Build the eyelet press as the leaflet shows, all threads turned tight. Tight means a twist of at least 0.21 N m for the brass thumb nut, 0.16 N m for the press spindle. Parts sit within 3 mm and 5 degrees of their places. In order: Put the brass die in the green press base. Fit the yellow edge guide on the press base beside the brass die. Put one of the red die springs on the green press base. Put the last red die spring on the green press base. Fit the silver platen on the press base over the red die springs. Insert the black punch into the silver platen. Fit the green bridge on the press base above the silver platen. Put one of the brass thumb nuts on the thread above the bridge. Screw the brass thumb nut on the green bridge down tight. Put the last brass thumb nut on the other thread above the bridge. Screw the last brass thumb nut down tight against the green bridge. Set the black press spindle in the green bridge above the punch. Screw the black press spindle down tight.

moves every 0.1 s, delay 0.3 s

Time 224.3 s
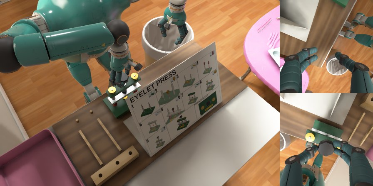C560 R486676367502600500451501413038t500470645i512524646m488526647e416609340 L535674418500600501415499553046t500532645i512469646m488469646e568624485

R499498501t500499500i500502500m500501500
R499497501t500497500i500503500m500503500
R499491500t500496500i500503500m500504500
R497485499t500495500i500506500m500506500
R488482495500501501500t500498500i500506500
R476482489500502501500
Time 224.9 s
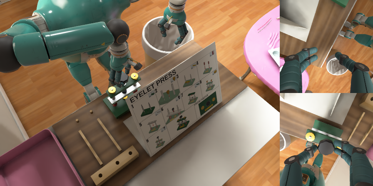C560 R486675367501600500450500413043t500468646i512527646m488528647e416609340 L535674418500600501415499553046t500532645i512469646m488469646e568624485

R460488483500503500500e458508489
R449496477500504500500e447516487
R444499474500504501500e440516492
R444500475499504501500e441515499
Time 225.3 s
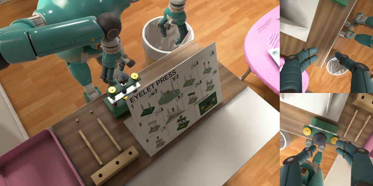C560 R478667364501600500448500414051t500465646i512533646m488533647e410607340 L535674418499600500415499553046t500532645i512469646m488469646e568624485

R452503479499504501500
R462507483500503501500
R478513490
R491517496
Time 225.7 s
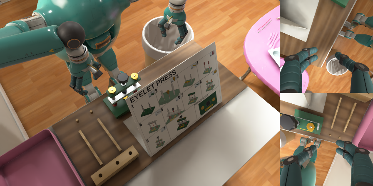C560 R453667354501600499443500418052t500465646i512533646m488533647e384614337 L535674418500600500415499553046t500532645i512469646m488469646e568624485

R498511499
hold
hold
hold
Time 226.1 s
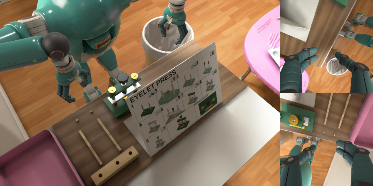C560 R445673350500600499441499419052t500465646i512533646m488533647e372620337 L535674418500600501415499553046t500532645i512469646m488469646e568624485

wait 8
R500501500
hold
R500500500
hold
hold
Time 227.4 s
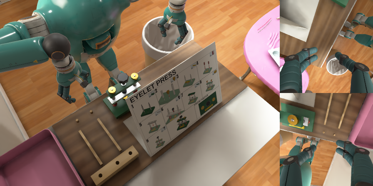C560 R445673350500600499441499419052t500465646i512533646m488533647e372620337 L535674418500600501415499553046t500532645i512469646m488469646e568624485

done
